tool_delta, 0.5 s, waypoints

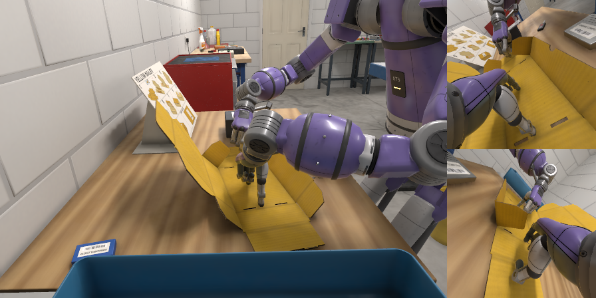R 40 388 875, -22 95 -20, -8 -23 -97, 29, tips 16 17 107, 16 77 107, 6 44 74, -10 40 66. L 62 395 648, -1 100 1, 22 1 -98, 62, tips 15 6 124, 15 -97 126, 7 -44 74, -10 -40 66. Base. Camera 1210, -2 39 92, 100 4 0

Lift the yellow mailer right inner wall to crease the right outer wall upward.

R467443493506524472501t500500499i500500500m501500500r500500499 L503502517499501500485t503483503i501511502m500500500r500500499 B500500500
